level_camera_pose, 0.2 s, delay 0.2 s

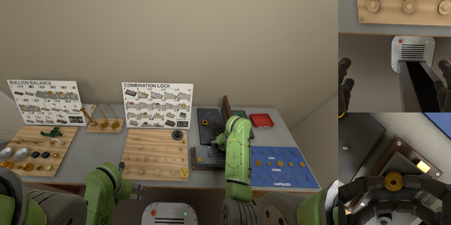R 276 727 293, 0 100 0, 59 0 -80, 19, tips 18 -19 130, 18 17 130, -18 6 125, -18 -7 125. L -183 676 87, 0 100 0, 100 0 -2, 126, tips 18 74 147, 18 -74 147, -18 -74 147, -18 74 147. Base. Camera 797, 0 79 61, 100 0 0
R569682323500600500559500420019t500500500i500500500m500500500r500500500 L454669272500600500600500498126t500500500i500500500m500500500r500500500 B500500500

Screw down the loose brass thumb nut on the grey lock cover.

R568682326500600500498500400005t500505499i500491498m500502503r500498502
